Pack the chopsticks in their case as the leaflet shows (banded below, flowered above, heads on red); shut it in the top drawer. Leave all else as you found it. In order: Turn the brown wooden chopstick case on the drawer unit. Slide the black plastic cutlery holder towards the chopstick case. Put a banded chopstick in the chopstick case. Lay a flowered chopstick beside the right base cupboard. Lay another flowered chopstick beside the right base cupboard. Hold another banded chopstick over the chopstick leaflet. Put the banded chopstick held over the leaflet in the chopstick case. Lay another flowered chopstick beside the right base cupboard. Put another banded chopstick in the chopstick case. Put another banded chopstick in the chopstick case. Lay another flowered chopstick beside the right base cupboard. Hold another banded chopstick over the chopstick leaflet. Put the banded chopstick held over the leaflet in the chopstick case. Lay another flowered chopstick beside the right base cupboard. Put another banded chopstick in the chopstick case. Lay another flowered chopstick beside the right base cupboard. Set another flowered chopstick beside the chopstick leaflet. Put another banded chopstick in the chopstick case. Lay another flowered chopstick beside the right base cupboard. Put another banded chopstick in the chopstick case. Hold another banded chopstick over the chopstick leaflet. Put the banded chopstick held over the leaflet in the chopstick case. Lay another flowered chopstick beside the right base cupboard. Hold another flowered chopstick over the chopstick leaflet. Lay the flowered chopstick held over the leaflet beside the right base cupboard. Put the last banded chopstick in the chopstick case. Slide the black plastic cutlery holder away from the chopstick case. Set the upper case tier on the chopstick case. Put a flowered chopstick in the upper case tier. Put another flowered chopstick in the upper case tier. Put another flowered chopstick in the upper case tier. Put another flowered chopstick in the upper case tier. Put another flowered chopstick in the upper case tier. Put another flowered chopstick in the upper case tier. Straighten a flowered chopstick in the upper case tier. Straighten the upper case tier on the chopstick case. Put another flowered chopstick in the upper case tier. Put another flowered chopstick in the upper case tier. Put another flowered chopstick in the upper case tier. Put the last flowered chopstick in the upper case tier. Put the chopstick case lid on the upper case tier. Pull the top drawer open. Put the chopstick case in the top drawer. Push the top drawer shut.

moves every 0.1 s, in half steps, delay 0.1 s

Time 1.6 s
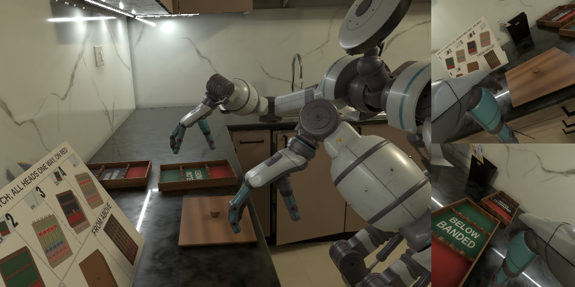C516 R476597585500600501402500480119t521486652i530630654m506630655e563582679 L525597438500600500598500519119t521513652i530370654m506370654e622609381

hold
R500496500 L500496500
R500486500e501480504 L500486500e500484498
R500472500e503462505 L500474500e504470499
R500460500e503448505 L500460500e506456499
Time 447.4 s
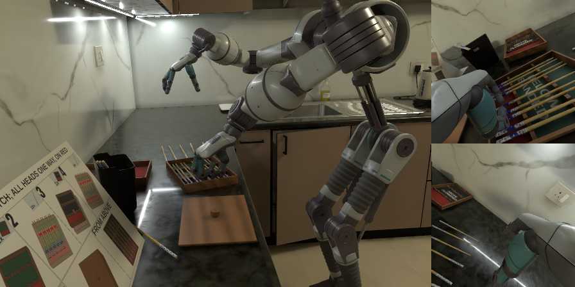C516 R460553674500600501402500482119t521486652i530630654m506630654e551531768 L491610536497600507592500540002t524458633i526425636m509446590e579502461

L500468500m500500501
L498448496498500499500
L492436490496500500500m500500501e514466493
L477428469489504502500e516456494
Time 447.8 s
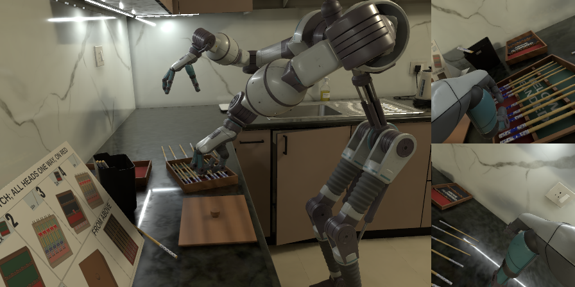C516 R460553674500600501402500482119t521486652i530630654m506630654e551531768 L491605536497600506592500540003t524459633i526425636m509446592e581499460

L463428447481508504500e515454495
L454428435475508505500e515470495
L451430432473508504500e516488494
L450432430472506503500
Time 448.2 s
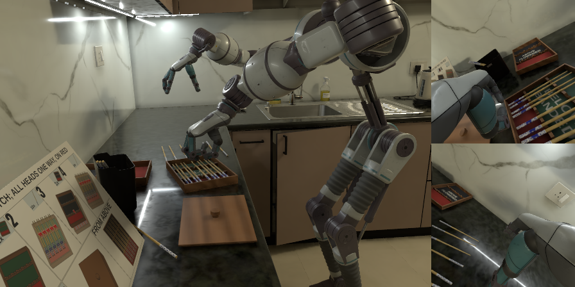C516 R460553674500600501402500482119t521486652i530630654m506630654e551531768 L485589526494600495593507536003t524459633i526425636m509446593e585491459

L450430430472506503500
L452432431472506503500
L449432431472504503500e497468505
L450436430472504503500e492464509
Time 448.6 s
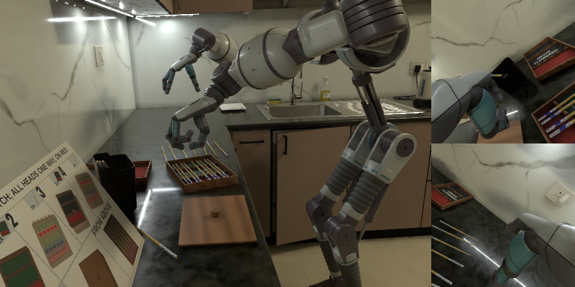C516 R460553674500600501402500482119t521486652i530630654m506630654e551531768 L474575511492597476594515529003t524459633i526425636m509446593e586488458

L449438429470504502500
L450440427471502500500
L447438427471502500500
L447440427469502499500
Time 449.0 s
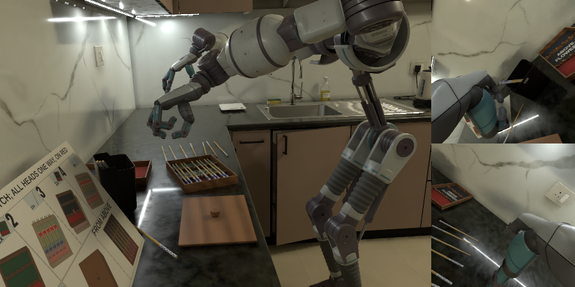C516 R460553674500600501402500482119t521486652i530630654m506630654e551531768 L464562495490590457595522523003t524459633i526425636m509446593e585481460

L445442426471500498500e483494508
L446444425471500498500e479498510
L446450425473500497500
L454456435475498498500
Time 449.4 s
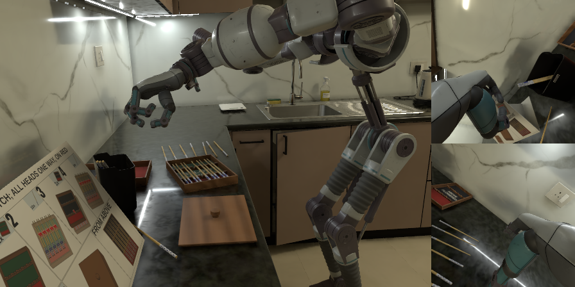C516 R460553674500600501402500482119t521486652i530630654m506630654e551531768 L453549479491579440595524518003t524459633i526425636m509446593e581479462

L463464447479498499500
L472474463484500499500
L480482473488500500500
L488490485
